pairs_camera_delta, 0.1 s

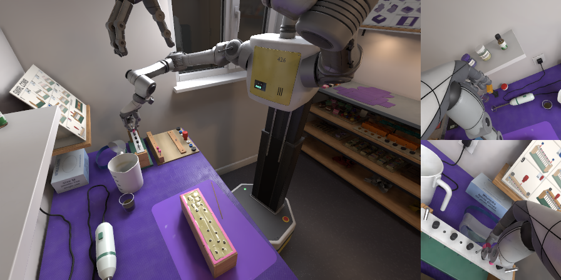R -396 -59 1012, 0 80 60, -89 28 -37, 0, tips 17 40 134, 17 63 135, 7 48 70, -11 45 62. L -148 -218 450, 1 82 58, 74 -39 54, 104, tips 9 10 133, 25 -112 135, 6 -113 135, -11 -113 131. Base. Camera 687, -1 -82 -58

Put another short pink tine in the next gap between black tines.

R: position x=-1 y=+21 z=+14 rotation rx=-0.1 ry=+0.0 rz=+0.1 thumb thumb_x=+1 thumb_y=+6 thumb_z=-2 index index_x=+1 index_y=-6 index_z=-2 middle middle_x=+0 middle_y=-1 middle_z=+1 ring ring_x=+0 ring_y=+0 ring_z=+0 | L: position x=-1 y=+0 z=+0 | base forward=+0 left=+0 turn_left=+0.0
